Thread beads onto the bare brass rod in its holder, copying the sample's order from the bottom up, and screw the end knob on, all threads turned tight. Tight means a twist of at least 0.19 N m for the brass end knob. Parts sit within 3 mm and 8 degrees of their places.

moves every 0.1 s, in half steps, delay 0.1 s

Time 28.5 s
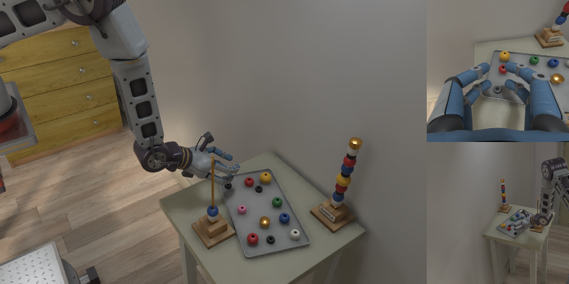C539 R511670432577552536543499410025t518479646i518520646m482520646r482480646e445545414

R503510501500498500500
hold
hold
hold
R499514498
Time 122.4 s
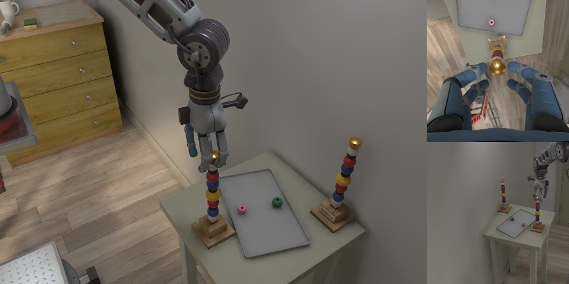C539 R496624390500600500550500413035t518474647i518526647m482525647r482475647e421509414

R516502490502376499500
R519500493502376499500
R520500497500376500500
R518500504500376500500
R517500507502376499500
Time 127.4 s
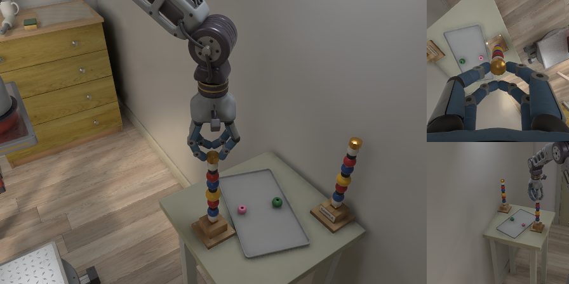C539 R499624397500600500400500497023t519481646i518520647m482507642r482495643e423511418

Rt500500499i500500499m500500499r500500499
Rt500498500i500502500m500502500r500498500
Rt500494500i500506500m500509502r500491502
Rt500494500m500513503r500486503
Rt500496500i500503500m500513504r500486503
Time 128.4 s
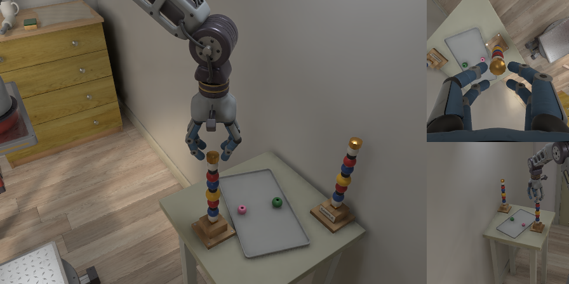C539 R499624397500600500400500502034t519475647i518525646m482524647r482476646e423511418

R486500496502412499500
R485500493502390499500
R485500488502380499500
R487500488500376500500
R490500484500376500500
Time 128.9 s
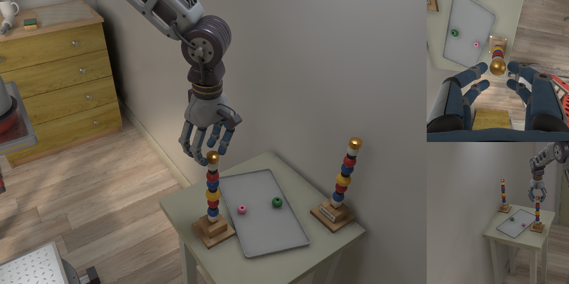C539 R496624396500600500435500424034t519475646i518525646m482524647r482475647e421509417

R493500481502376499500
R497500480502376499500
R502500482502376499500
R508500482502376499500
R511500483500376500500
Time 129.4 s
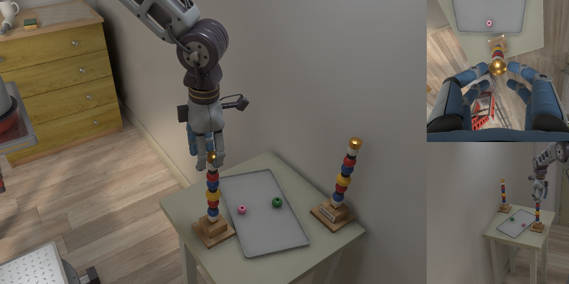C539 R495624391500600500539500408034t519475646i518525646m482524647r482475647e420509415

R512500487500376500500
R516500492502376499500
R519500493502376499500
R518500498500376500500
R518500502500376500500
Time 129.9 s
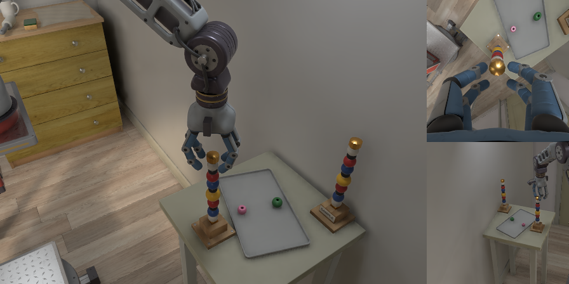C539 R499624388500600500600500494034t519475646i518525646m482524647r482475647e423512413

R517502507502378499500
R516500509502378499500
R515500514500376500500
R512500515500376500500
R506500517502376499500
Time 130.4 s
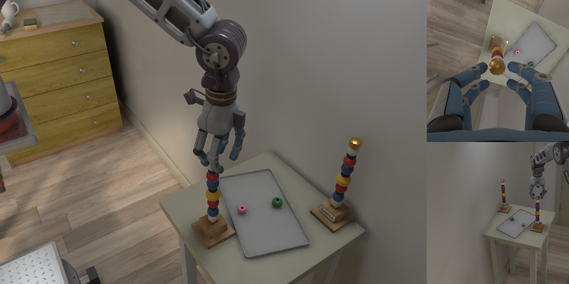C539 R503624390500600500550500586034t519475646i518525646m482524647r482475647e425514414

R500500519502376499500
R499500520500376500500
R494500519500376500500
R491498516502380499500t500501500i500499500m500498500r500502500
R491498512502398499500t500504500i500495500m500495500r500505500
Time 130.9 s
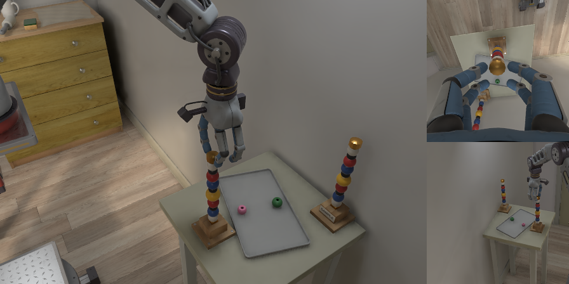C539 R503624395500600500445500584034t519475646i518525646m482524647r482476647e425513416

R492502507500424500500
R495502504500458500500t500504500i500495500m500495500r500505500
R498500501500484500500t500504500i500495500m500496500r500504500
R500500500t499500500i500499500m500499500r500501500
Rt500512496i500482493m500483493r500517493
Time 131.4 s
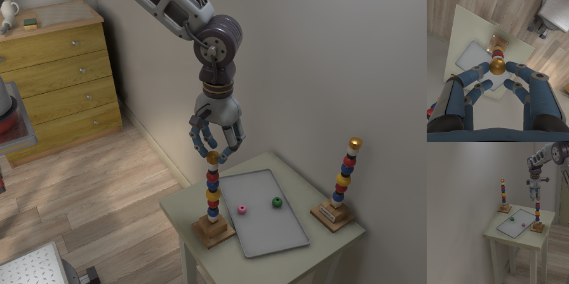C539 R502624396500600500413500550024t519480647i518520647m482518647r482482647e424512417

R500500500500504500500t500524489i500466482m500468483r500532483
R502500499500520500500t500532482i500457472m500461474r500539474
R505500496500542500500m500471480r500528480
R508498493500568500500t500532483i500456472m500470480r500530480
R509498488500586500500
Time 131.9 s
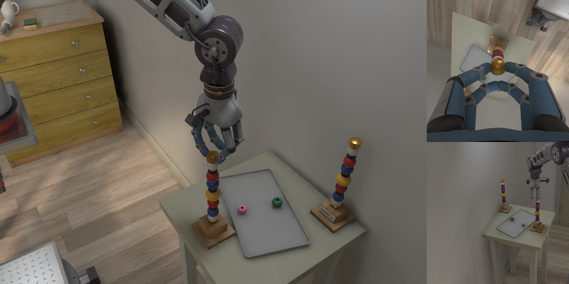C539 R502624396500600500425500567020t518482645i518518646m482505641r482495641e424512417

R509498488498592501500
R506498487498594501500
R504498486498594501500
R500498483500596500500
R499498485500594500500
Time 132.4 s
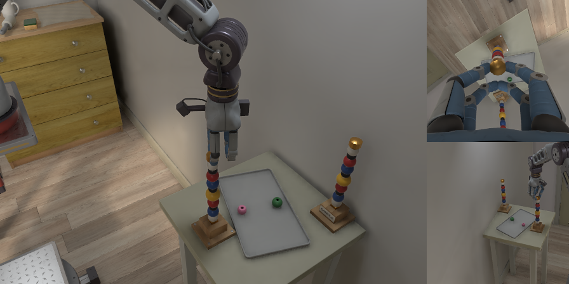C539 R504624393500600500499500600020t518482645i518518646m482505641r482495641e426514416

R495498487500594500500
R493498487498594501500
R492498488498596501500
R490498491498596501500
R488498491500594500500
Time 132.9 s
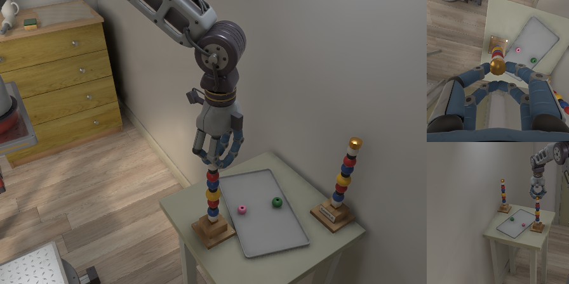C539 R502624389500600500575500567020t518482645i518518646m482505641r482495641e425514414

R487498494500594500500
R485498495500594500500
R485498499500594500500
R485498501500594500500
R485500505501596502500
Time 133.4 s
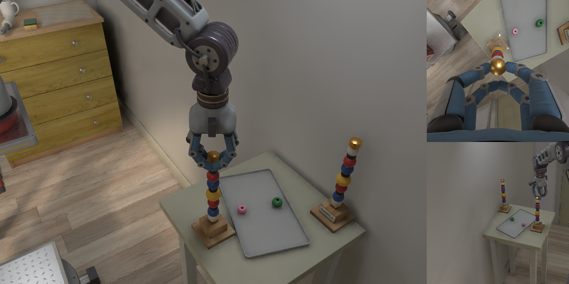C539 R499624388501600500599499489020t518482645i518518646m482505641r482495641e423512413

R487498505501596502500
R487498507498594501500
R489498510498594501500
R490498514500594500500
R494500513500596500500
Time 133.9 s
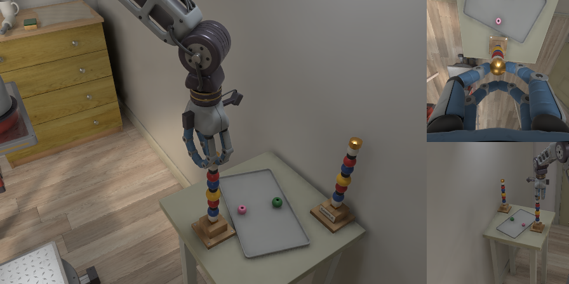C539 R496624390500600500557500418020t518482645i518518646m482505641r482495641e421510414

R495498515500596500500
R498498513500594500500
R501498515500594500500i499455471
R503498514500594500500i499455471
R505498515500594500500i499455471
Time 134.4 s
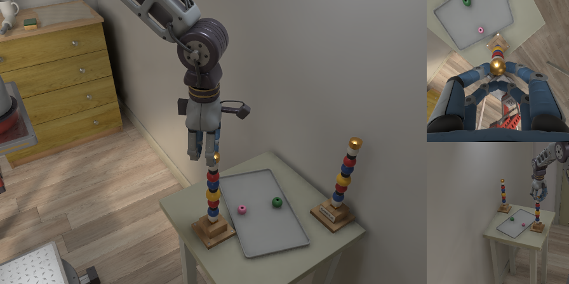C539 R495624394500600500476500403020t518482645i518518646m482505641r482495641e420509416

R508498512498594501500i499455471
R510498511498596501500i499455471
R512498509500596500500i499455471
R511498507500594500500i499455471
R513500506498592501500t501524488i499464481m500476485r500523485
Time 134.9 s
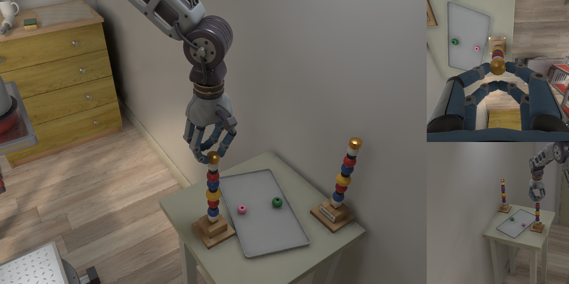C539 R497624397500600500411500454020t518482645i518518646m482505641r482495641e422509417

R512500504497578499500t500509497i499487496m500491496r500509496
R509498501499558498500t499500500i500500501m500500501r500500501
R504498499500532500500t499499500i500500499m500501500r500499500
R502500499500512500500i500500499
Rt501500499i500500499m500500499r500500499
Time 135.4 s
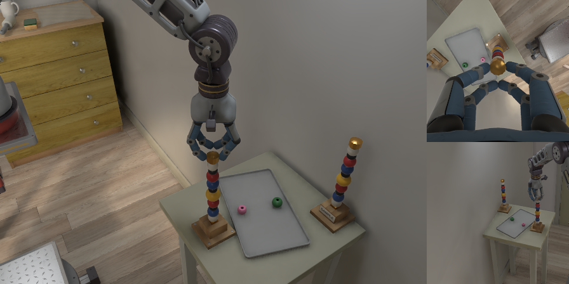C539 R500624397500600500400500504025t517480646i518521646m482507643r482493643e423511418

R500500500500500500500t501498500i500502500m500502500r500498500
Rt501494500i500505500m500509502r500491502
Rt500494501i500505500m500514503r500486503
Rt500497500i500503500m500513503r500487503
Ri500500501m500509502r500491502
